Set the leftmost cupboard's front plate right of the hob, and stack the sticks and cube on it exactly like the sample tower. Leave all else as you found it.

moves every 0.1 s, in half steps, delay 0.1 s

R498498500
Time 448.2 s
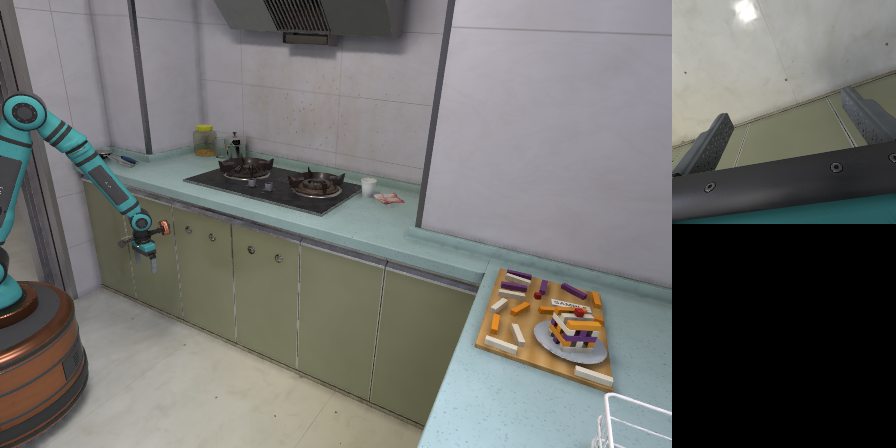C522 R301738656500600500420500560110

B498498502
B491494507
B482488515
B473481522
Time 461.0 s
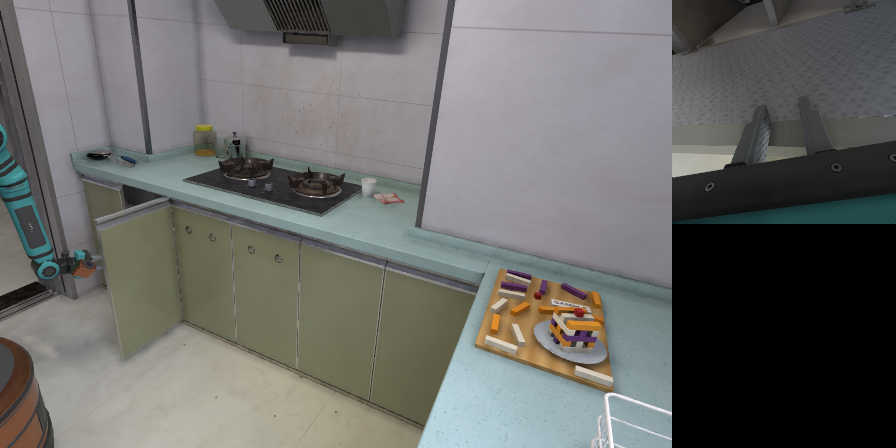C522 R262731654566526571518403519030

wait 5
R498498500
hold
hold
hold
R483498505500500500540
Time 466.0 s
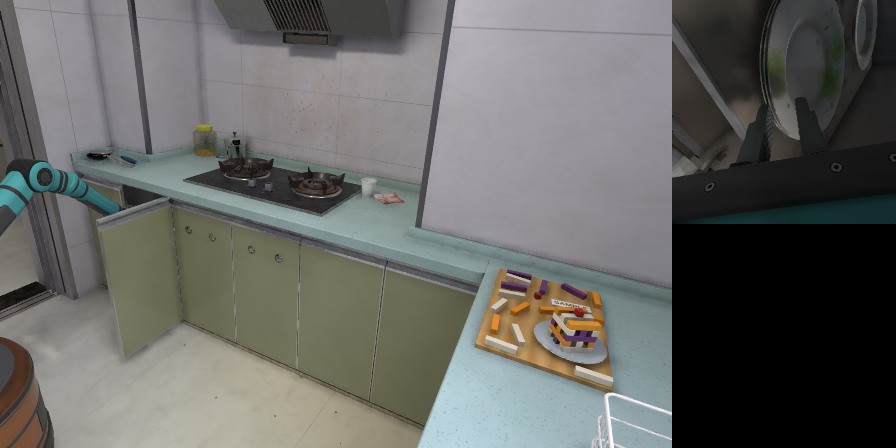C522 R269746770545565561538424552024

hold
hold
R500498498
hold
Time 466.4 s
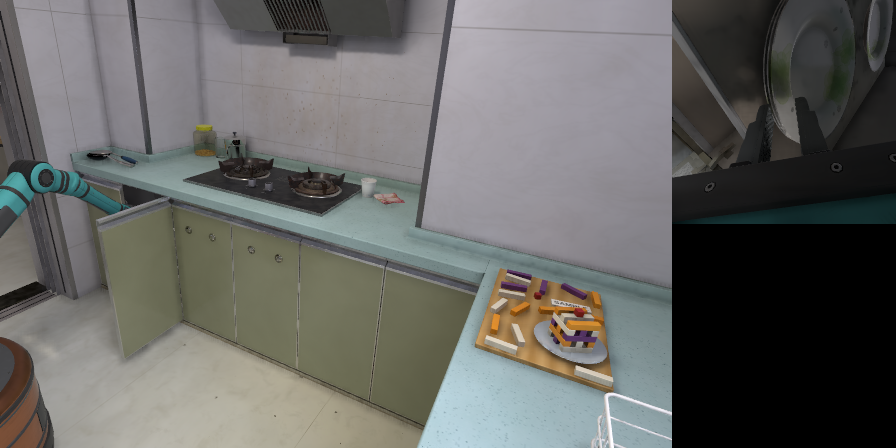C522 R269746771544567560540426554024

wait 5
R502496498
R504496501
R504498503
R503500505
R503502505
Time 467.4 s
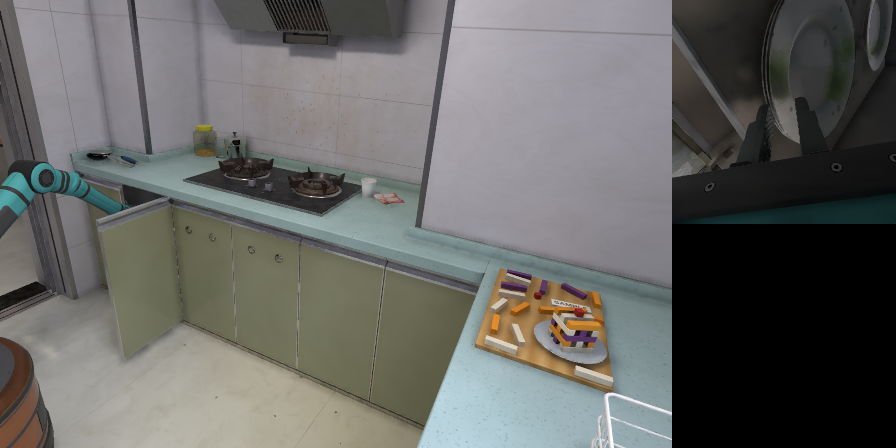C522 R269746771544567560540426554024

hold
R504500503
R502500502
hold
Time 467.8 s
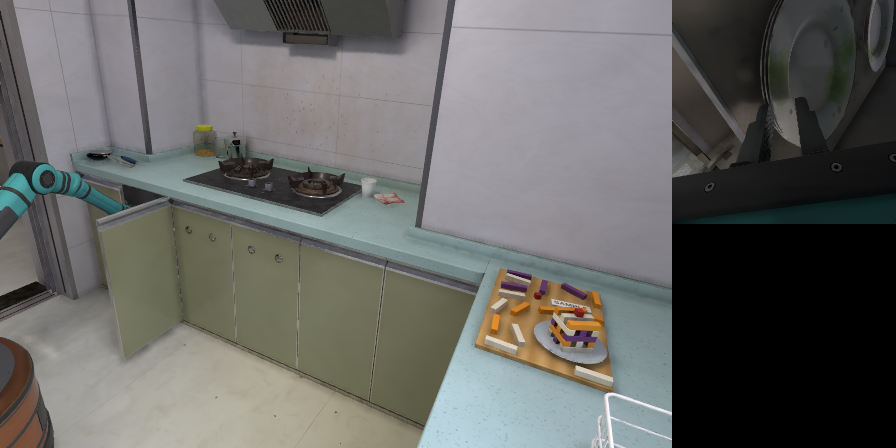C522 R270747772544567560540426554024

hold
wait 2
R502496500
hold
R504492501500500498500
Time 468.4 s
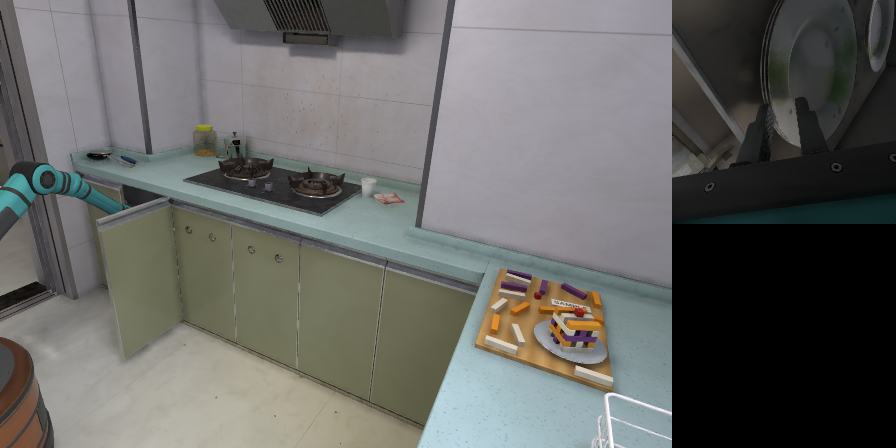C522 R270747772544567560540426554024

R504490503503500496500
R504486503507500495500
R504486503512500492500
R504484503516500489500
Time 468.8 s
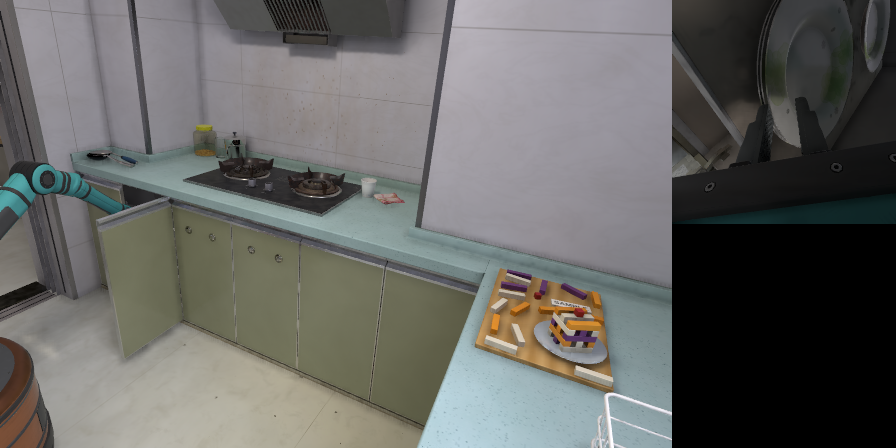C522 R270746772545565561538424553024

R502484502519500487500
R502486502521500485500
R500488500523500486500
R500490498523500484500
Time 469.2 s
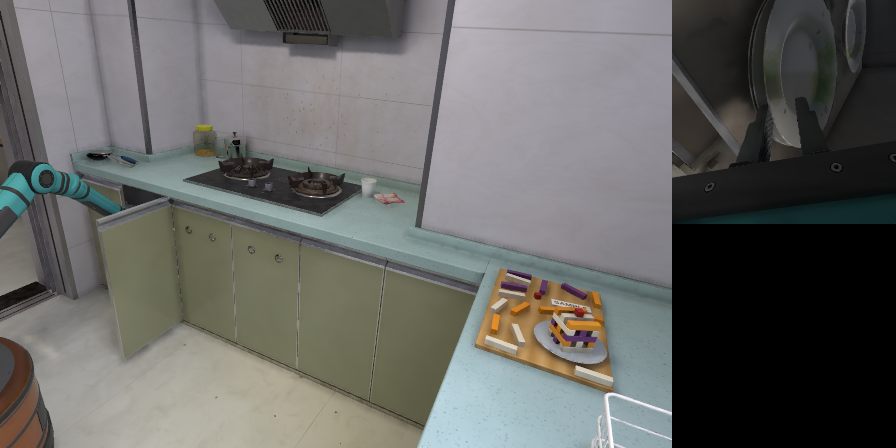C522 R271745773549556567533417546024

R498492498523500484500
R498494498523500484500
R498494500523500484500
R498494500523500486500
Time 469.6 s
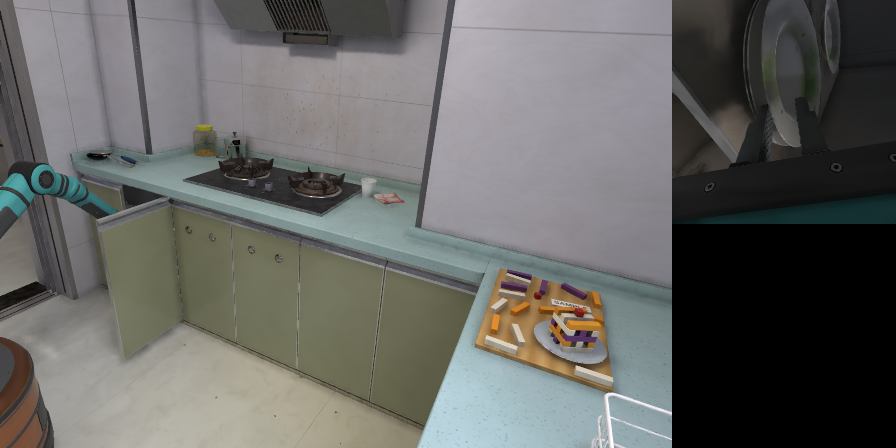C522 R271744772554542573524409534024

R496494499523500486500
R498494500520500487500
R498494498516500489500
R500496498512500492500
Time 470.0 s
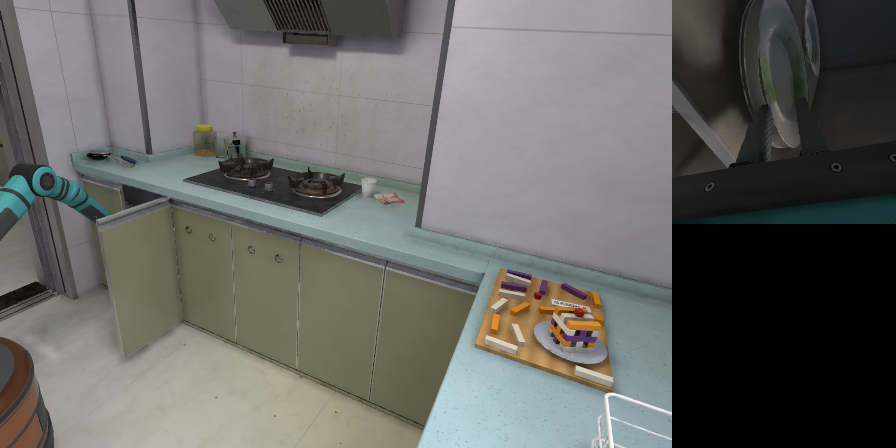C522 R270744772556529577518404523024

R500496498
hold
hold
hold
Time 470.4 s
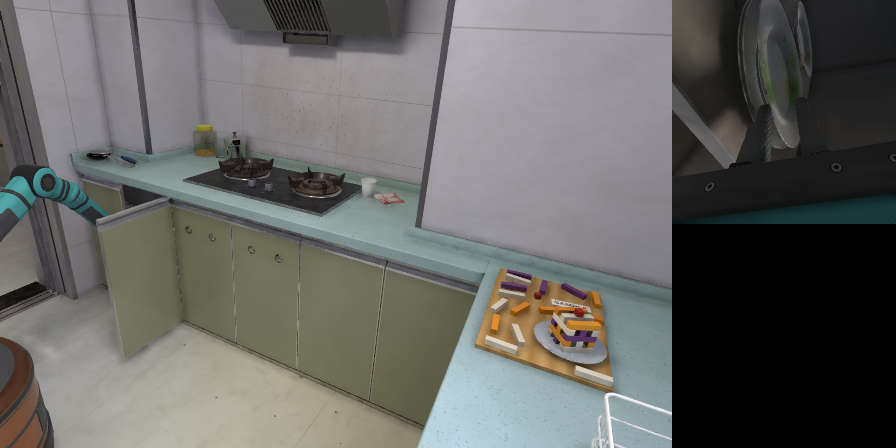C522 R270744772557526578516403521024

R502496502
R503498505
R507500509498500500500
R508500510498500502500
R510500512493500503500
R510498512491500507500
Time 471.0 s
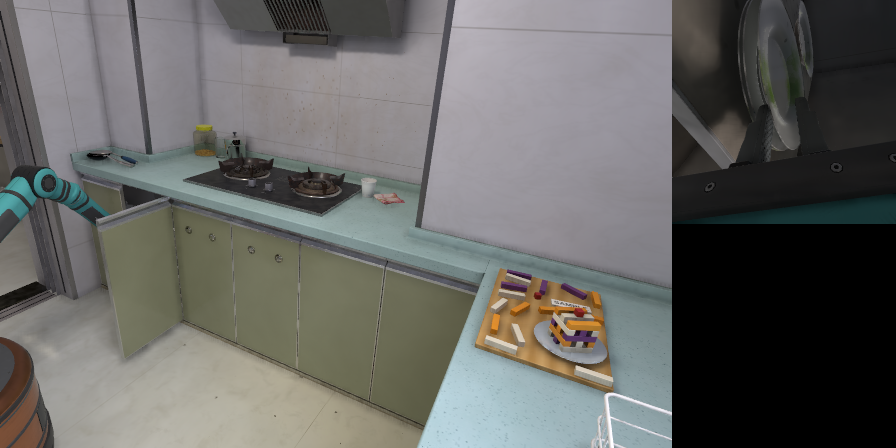C522 R271744773557527578516404522024

R510498512490500508500
R508498510491500507500
R505498507495500505500
hold
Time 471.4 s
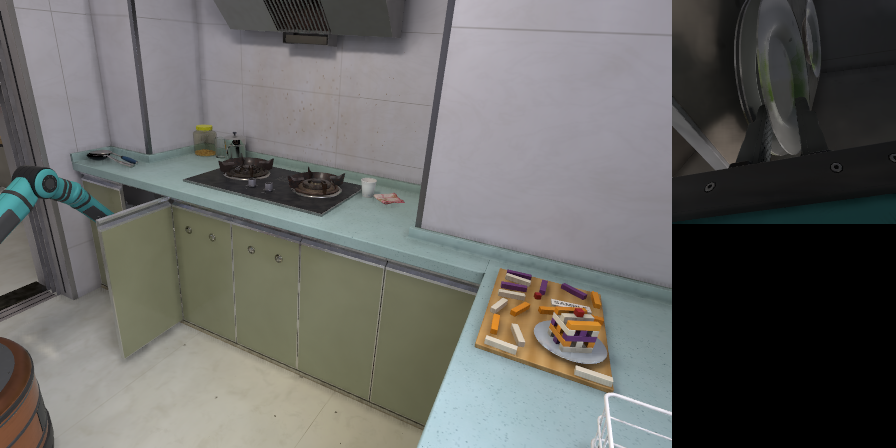C522 R273745775556533576520406527024

hold
R500496500500500500476
hold
hold
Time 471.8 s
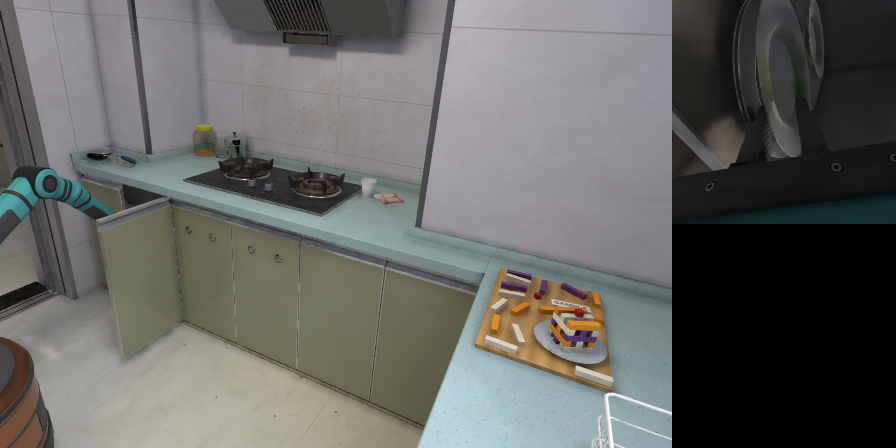C522 R273745776555534576520406528007

hold
hold
hold
R500494498
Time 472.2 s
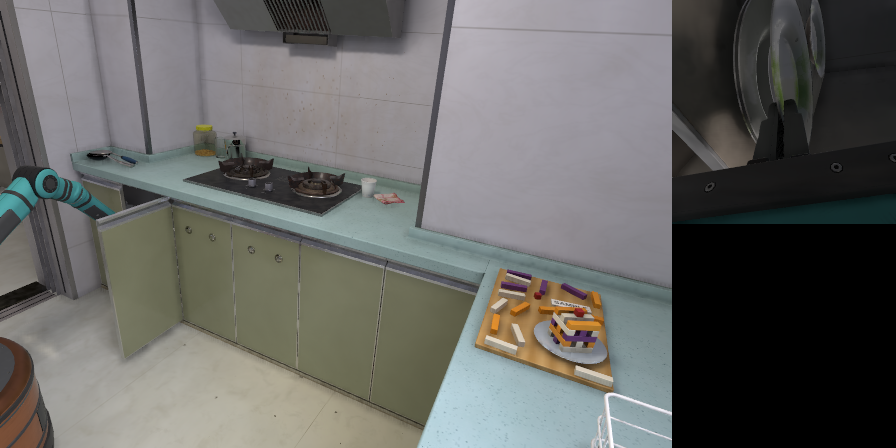C522 R273745776555535576521406529003

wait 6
R500488498505500497500
R498484498507500495500
R498476498509500493500
R498470498512500492500
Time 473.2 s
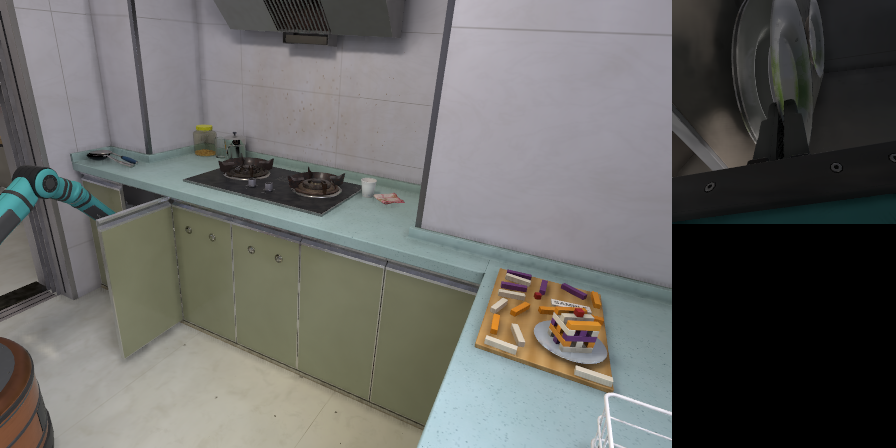C522 R273744776555534576520406527003

R498470498512500492500
R498472498512500492500
hold
hold
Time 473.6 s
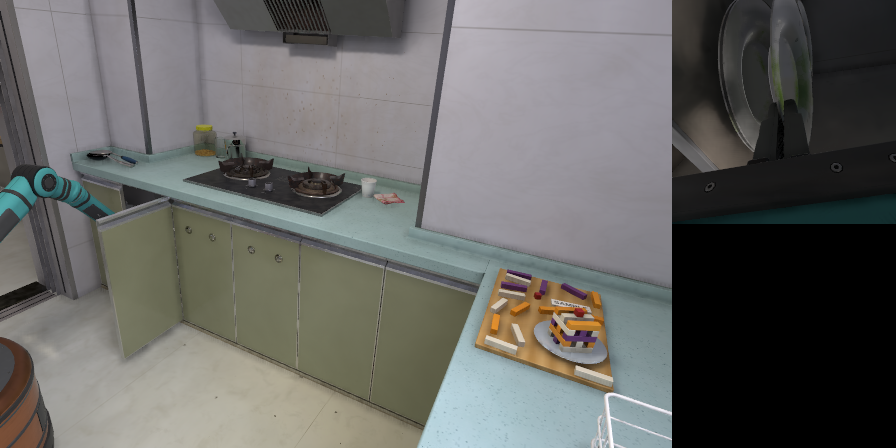C522 R273740776557528578516404522003

hold
R500494498
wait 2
R494494489
R488492476
R474486451
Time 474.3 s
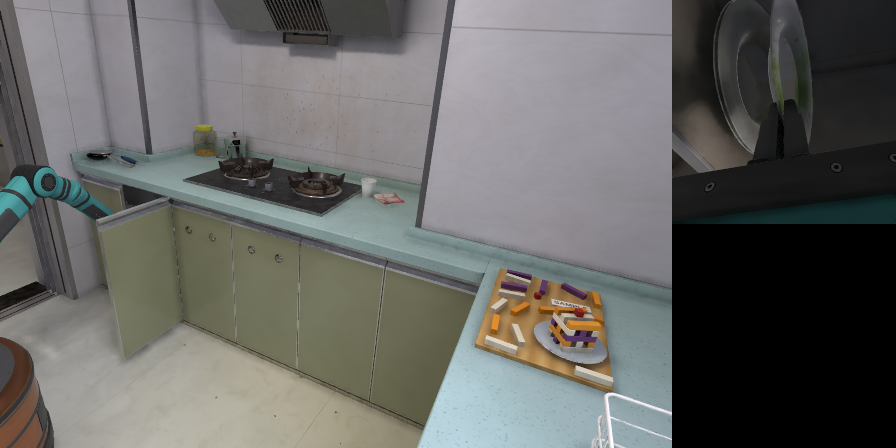C522 R272740775557527578516404522003

R462482428
R448480404502498498500
R435480383
R424480363502496498500
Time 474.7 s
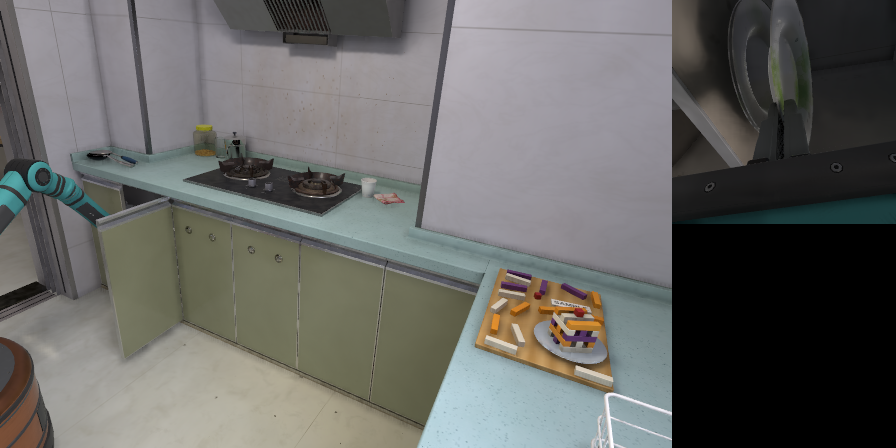C522 R267738766557526578516404521003

R417480349502496498500
R412474342502494498500
R412468341502494498500
R412458342500494498500
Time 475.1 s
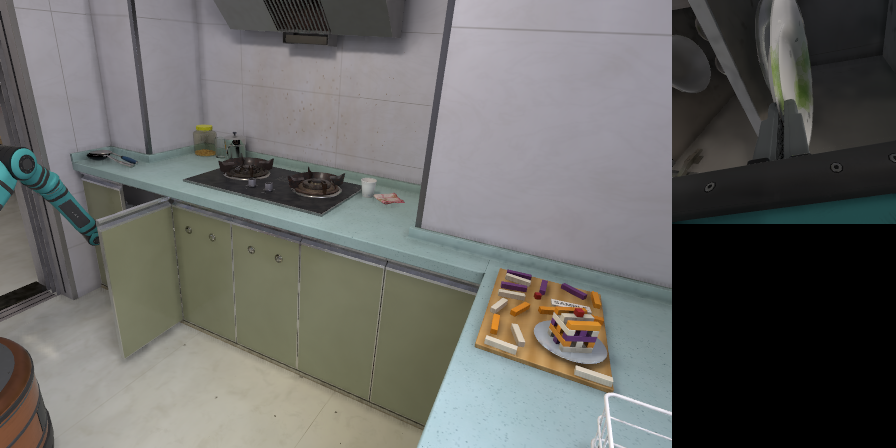C522 R253735741555526580515403521003

R413448345500492500500
R415434349500492500500
R420420352502492498500
R423404359502492498500
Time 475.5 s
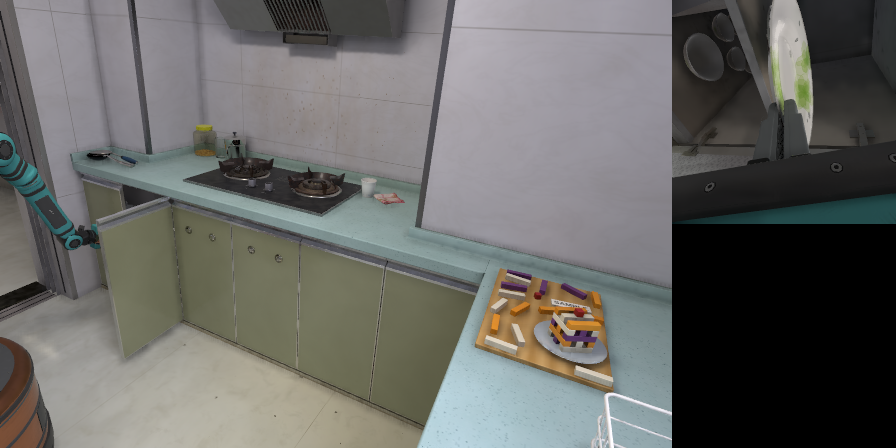C522 R239727717551526582514403522003

R430390366502492498500
R435376375502490500500
R441366384502492498500
R444358391502492498500
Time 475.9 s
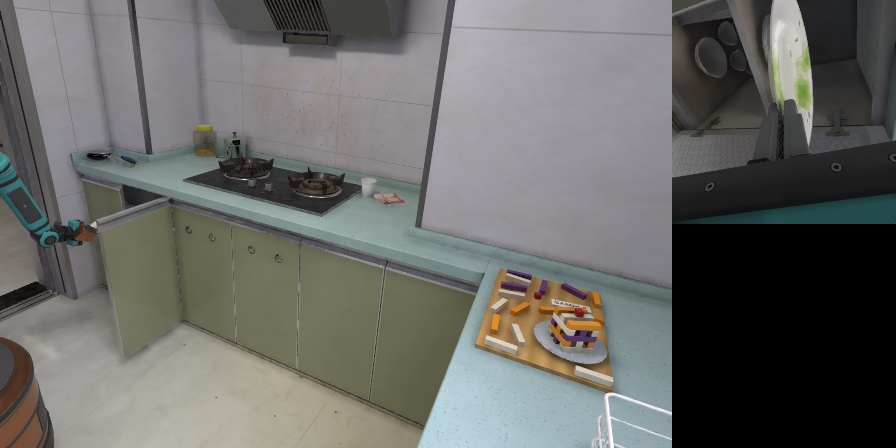C522 R228711696548526584513403523003

R447352395502492498500
R453348398502492498500
R454344401502492498500
R456342403502494498500
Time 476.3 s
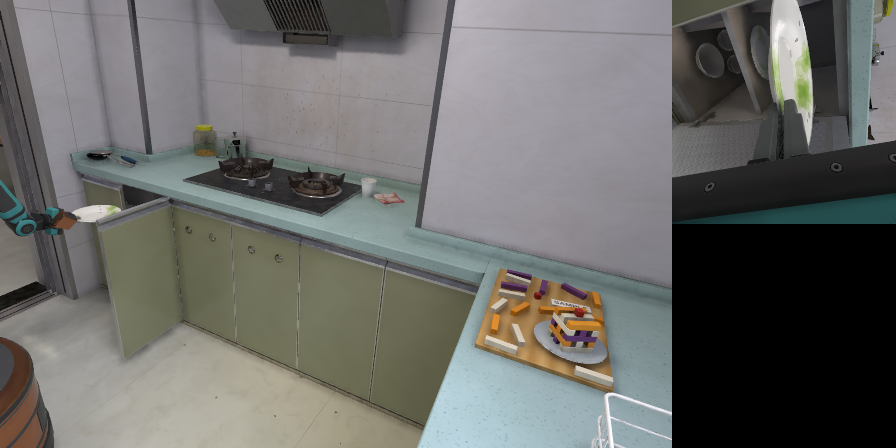C522 R220691681544526586512404524003

R456342403504494501500
R456344403504494501500
R456344403504494499500
R456344401502494498500
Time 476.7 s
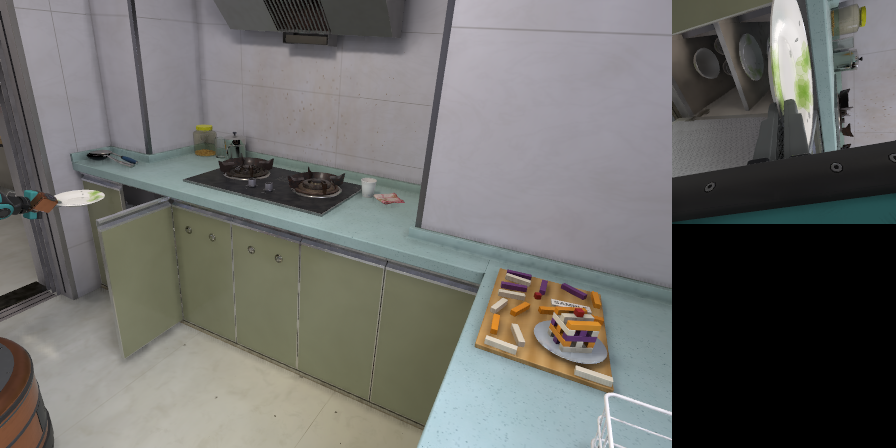C522 R212664664541526587511404524003

R455344399502494498500
R455344397
R455346397504494499500
R455350397
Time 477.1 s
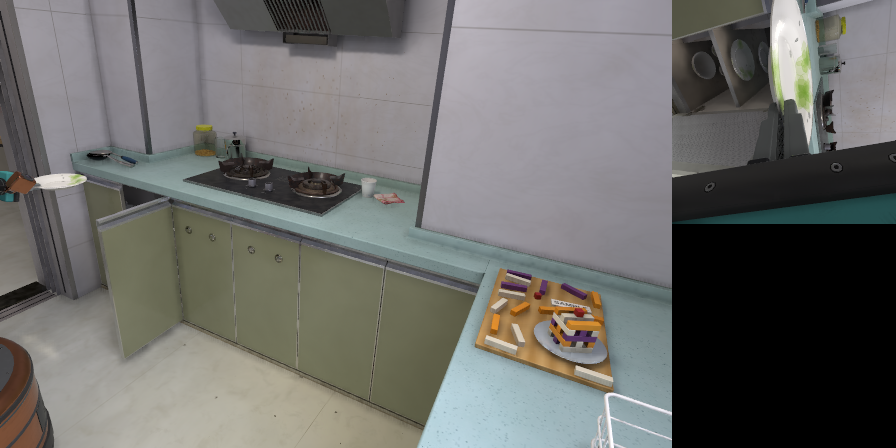C522 R205640648539527588510404525003

R456360401504494499500
R464384417
R472414438
R484448465
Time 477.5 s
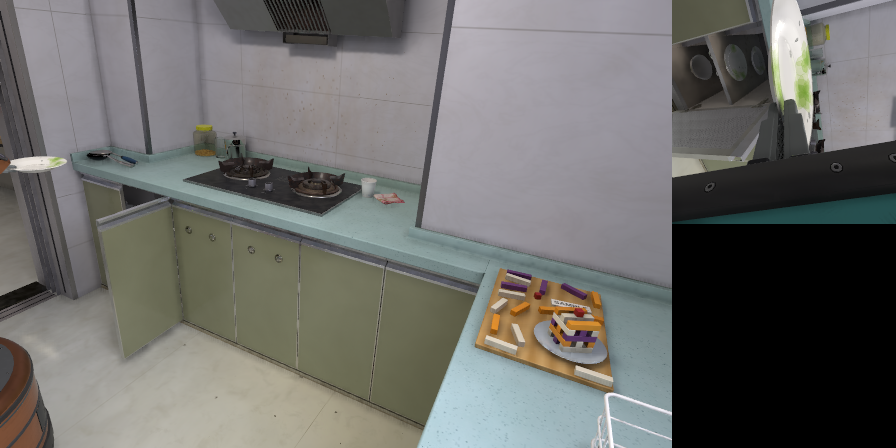C522 R198620634537526589510404525003

hold
hold
hold
hold
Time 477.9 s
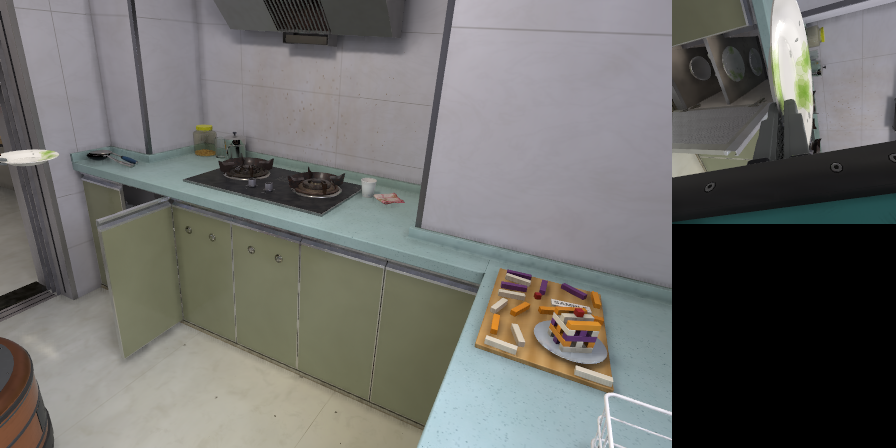C522 R197615631537526589509403524003

hold
hold
R498498498
hold
hold
R500496498
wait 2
B500499500
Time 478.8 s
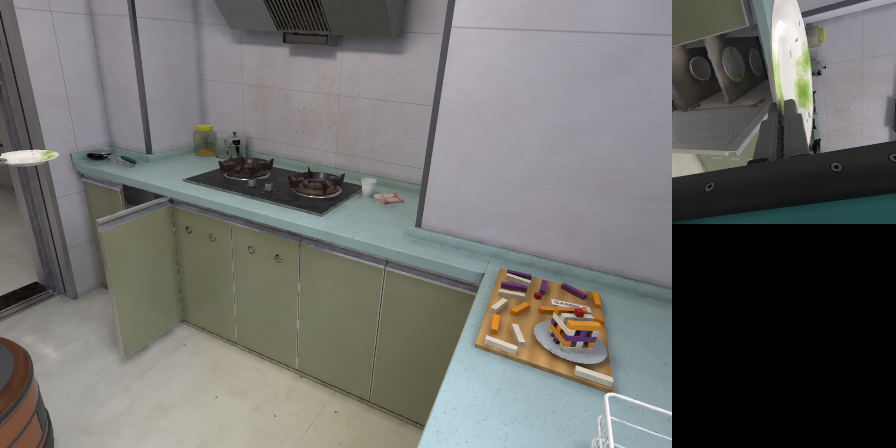C522 R197616631537526589509403524003

B501496499
B503491499
B504485498
B505480497
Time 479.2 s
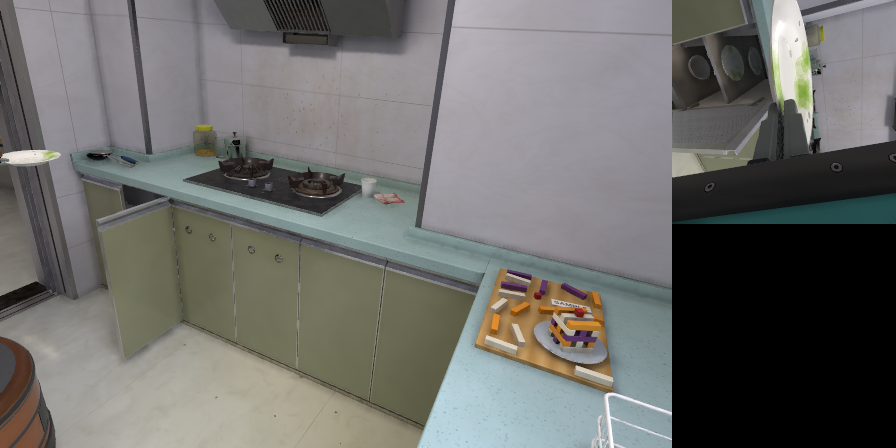C522 R200616631537526589509403524003

B506475496
B508470496
B509465496
B510460495
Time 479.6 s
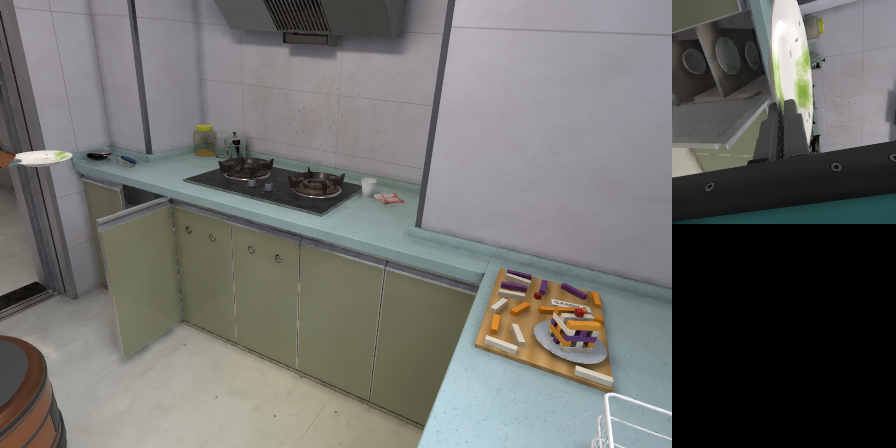C522 R213616631538526589510403524003

B511456494
B512452493
B513448492
B514443492
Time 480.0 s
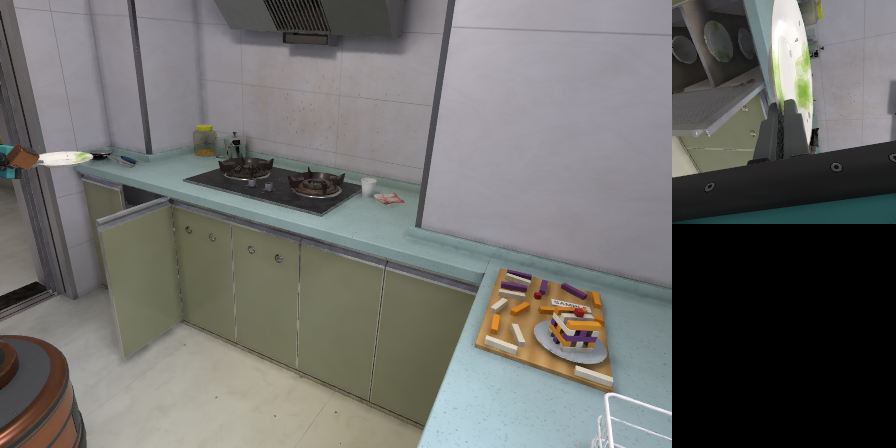C522 R235616632540526588510403524003

B515439492
B516436491
B517434490
B518431490
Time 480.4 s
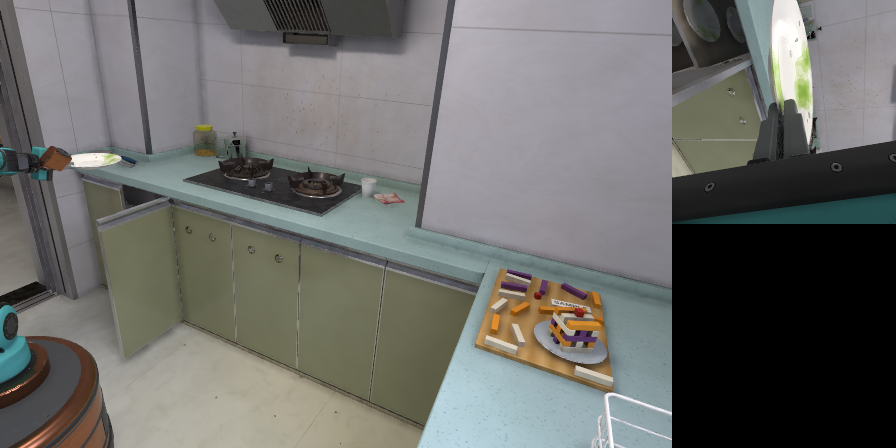C522 R261616632541526587511403524003

B518428490
B518426490
B519424490
B520423489
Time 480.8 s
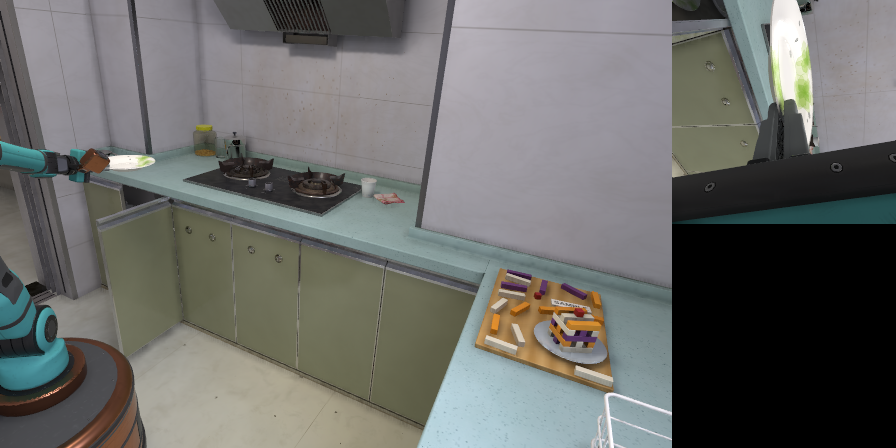C522 R299616630544526586511403523003

B520422489
B519421489
B519420489
B520420489
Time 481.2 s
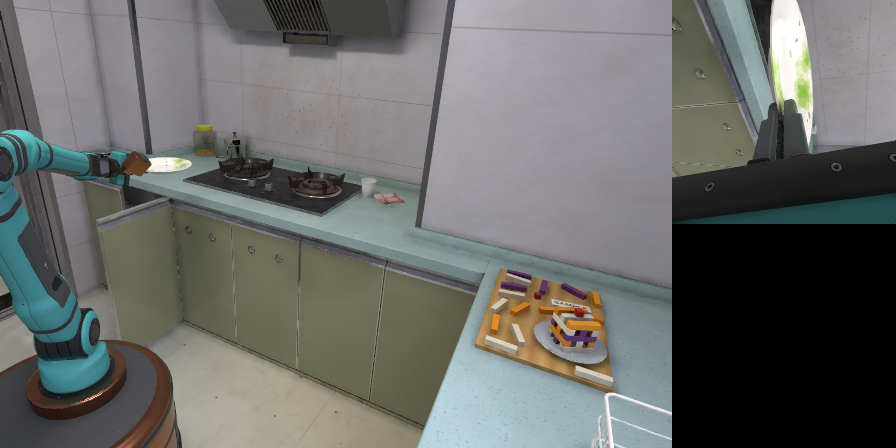C522 R335616628547526585512403523003

B520420489
B520421489
B519422489
B519423489
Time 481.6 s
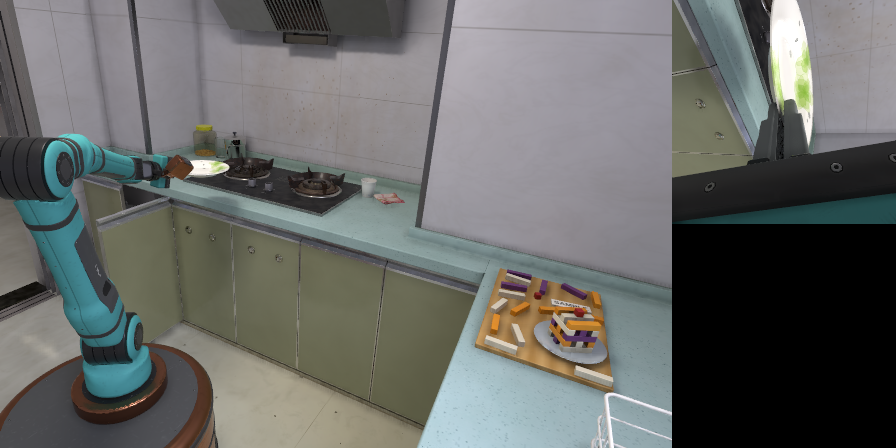C522 R372616625549526583513403523003

B519425489
B518427490
B518429490
B517432491
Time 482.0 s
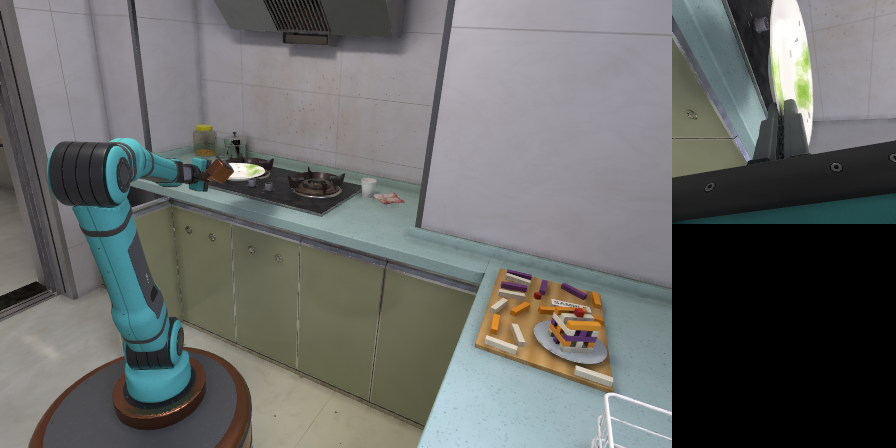C522 R406616621552526582513403522003

B517435491
B515438491
B515441491
B514445492
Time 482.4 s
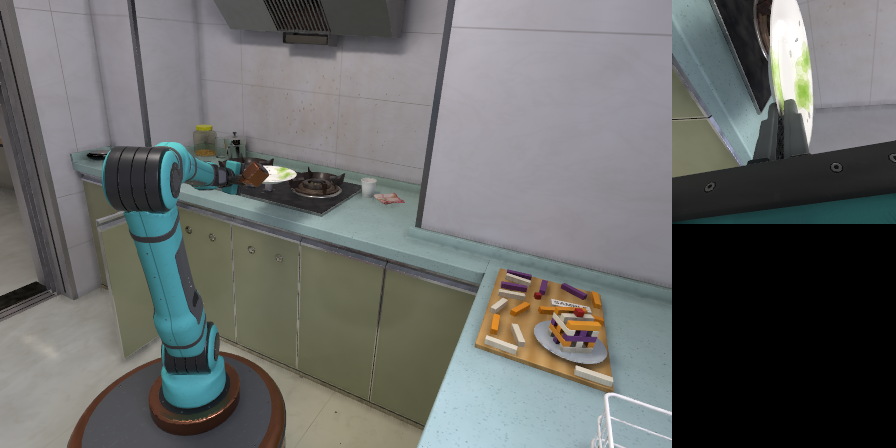C522 R436616616554526580514403522003

B513449493
B511453494
B510457494
B510462495
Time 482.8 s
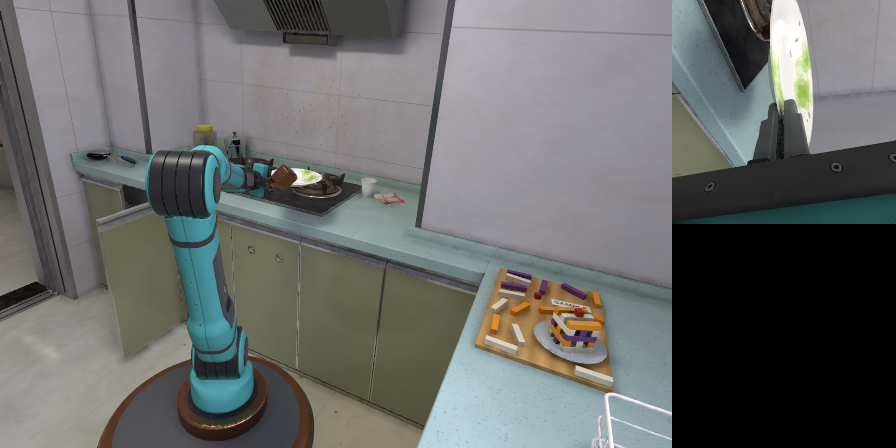C522 R455616613555526579514403522003

B509467495
B508472496
B506477497
B504482498
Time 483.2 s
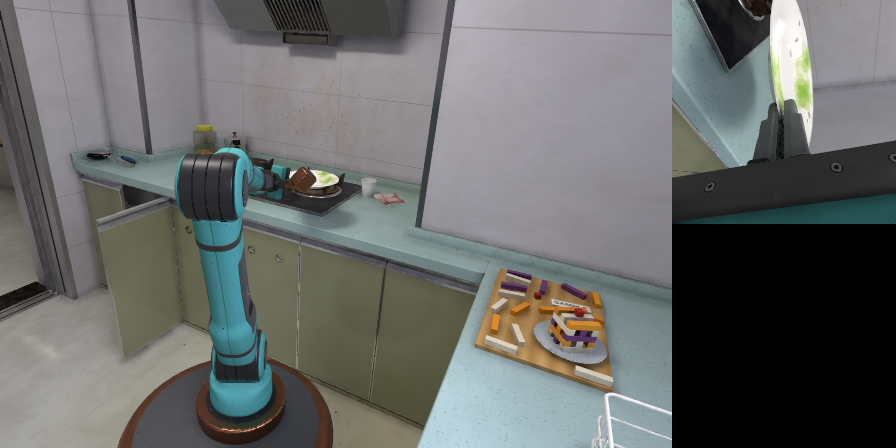C522 R471616610556526579515403522003

B503488498
B502493499
hold
hold
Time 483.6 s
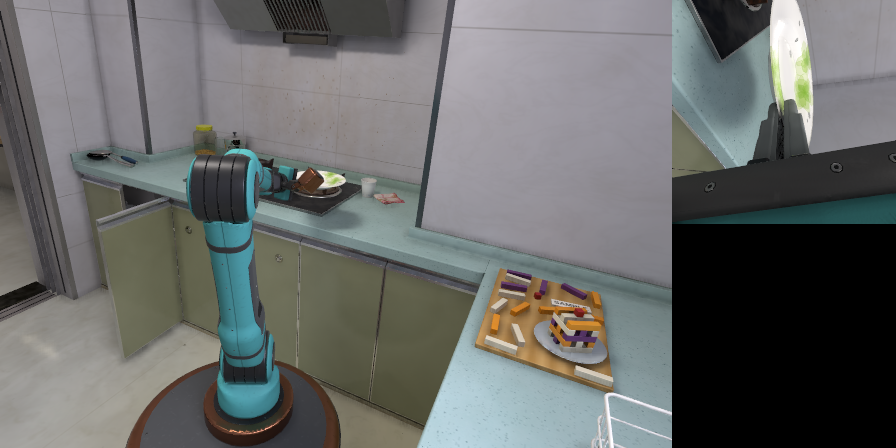C522 R475616609556526579515403521003

hold
R514504502
R531512507
R564528517502502498500
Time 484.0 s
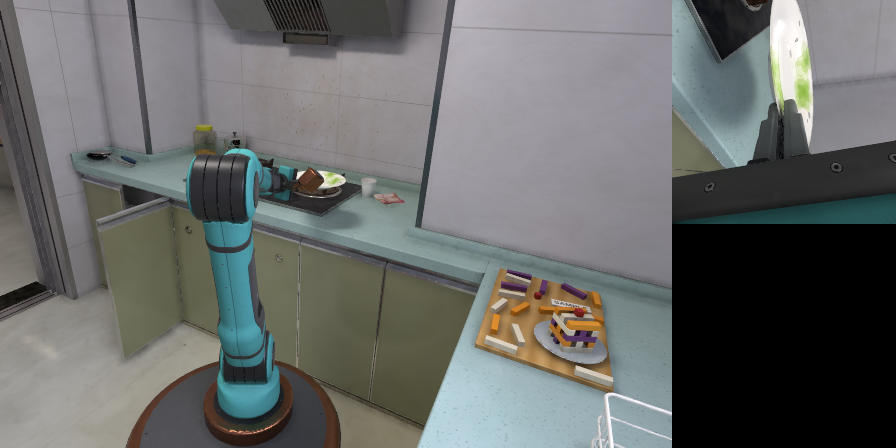C522 R477617610556526579515403522003

R591542526502506498500
R612558532
R620572535502508498500
R620582535502508498500
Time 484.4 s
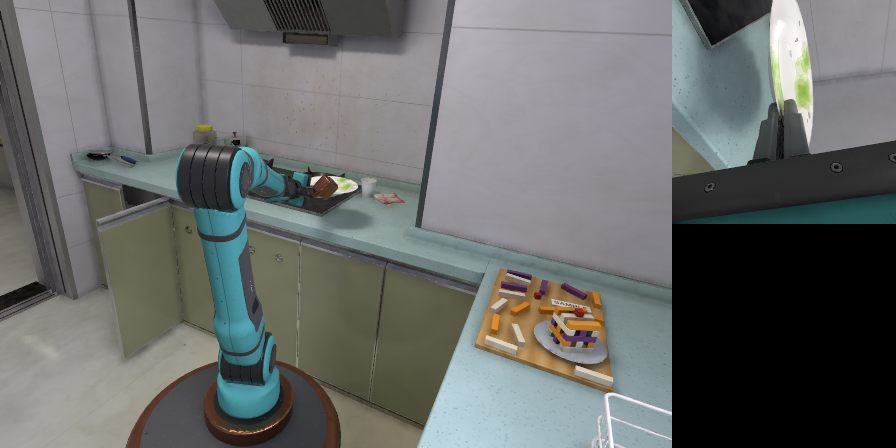C522 R490623614557526578515403521003

R616592534502508498500
R606602533502508498500
R594610531502508500500
R575608525502508500500
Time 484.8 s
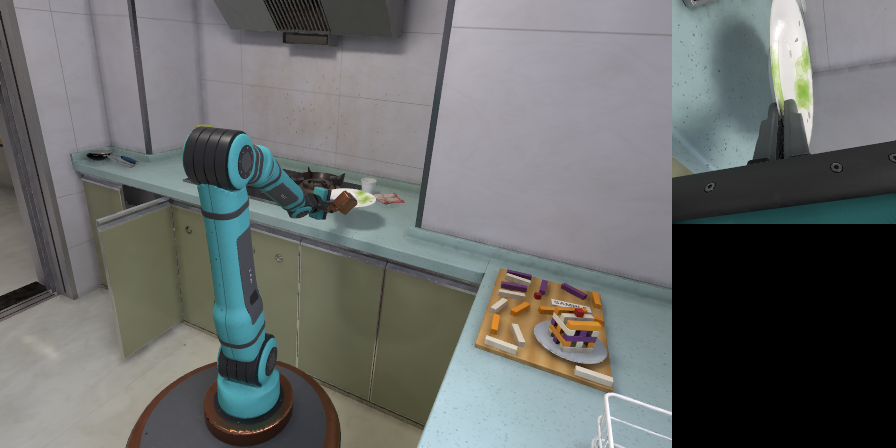C522 R510641620561525575516403520003

R555598520
R532576512
R515552505
R504530501
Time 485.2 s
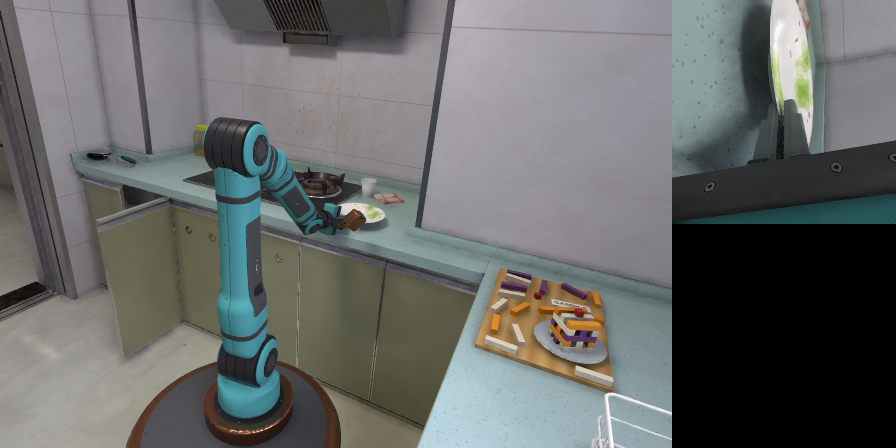C522 R517655623562526574517403519003

R500514498
hold
R498500500
hold
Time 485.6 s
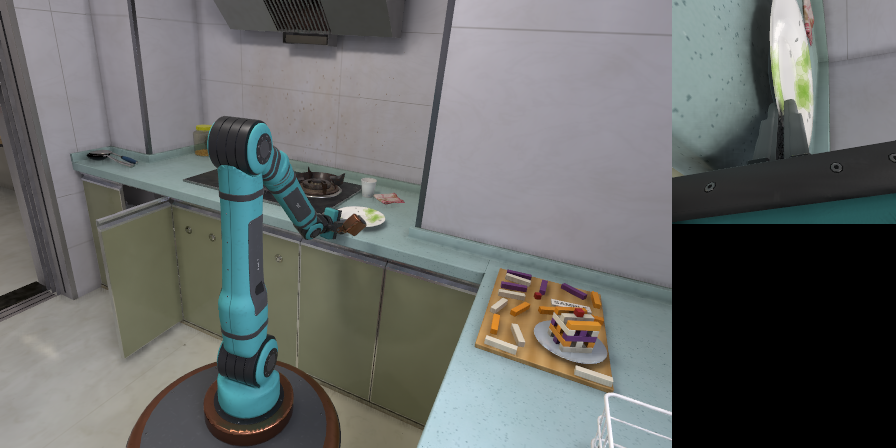C522 R517657623562525574516403519003

hold
R500498500500500502511
R498496498
hold
